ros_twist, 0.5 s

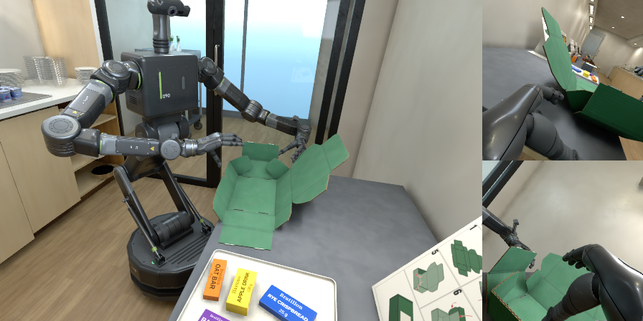R 440 -30 147, 34 68 -65, 33 55 76, 96, tips 15 -10 123, 21 104 125, 4 104 125, -13 105 122, -28 103 103. L 508 277 60, -27 -86 -43, -91 38 -19, 96, tips 15 11 123, 24 -104 125, 6 -104 126, -10 -40 66, -22 -39 60. Base. Camera 1058 -705 557, -58 69 -43, 75 66 5

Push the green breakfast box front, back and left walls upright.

right_twist: {linear: {x: -0.072, y: 0.041, z: -0.042}, angular: {x: 0.35, y: -0.17, z: 0.21}}
right_gripper: {position: 0.096}
right_thumb: {thumb_x: 0.000, thumb_y: 0.000, thumb_z: 0.000}
right_index: {index_x: 0.000, index_y: 0.000, index_z: 0.000}
right_middle: {middle_x: 0.000, middle_y: 0.000, middle_z: 0.000}
right_ring: {ring_x: 0.000, ring_y: 0.000, ring_z: 0.000}
right_little: {little_x: 0.000, little_y: 0.000, little_z: 0.000}
left_twist: {linear: {x: 0.088, y: -0.105, z: -0.025}, angular: {x: 0.00, y: 0.00, z: 0.00}}
left_gripper: {position: 0.096}
left_thumb: {thumb_x: 0.000, thumb_y: 0.000, thumb_z: 0.000}
left_index: {index_x: 0.000, index_y: 0.000, index_z: 0.000}
left_middle: {middle_x: 0.000, middle_y: 0.000, middle_z: 0.000}
left_ring: {ring_x: 0.000, ring_y: 0.000, ring_z: 0.000}
left_little: {little_x: 0.000, little_y: 0.000, little_z: 0.000}
cmd_vel: {linear: {x: 0.000, y: 0.000}, angular: {z: 0.000}}
